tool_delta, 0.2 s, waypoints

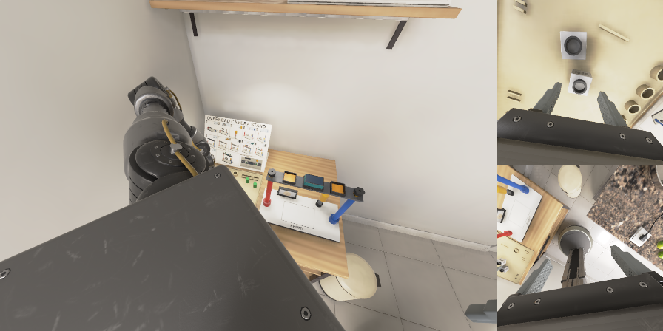R 340 296 -53, 0 100 0, 53 0 -85, 110. L -197 748 502, 0 100 0, 8 0 100, 68. Base. Head 58 49. Camera 832, 0 75 66, 100 0 0

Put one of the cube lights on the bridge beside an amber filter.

R500500500 L500500516500500499500 B500500500 E499500
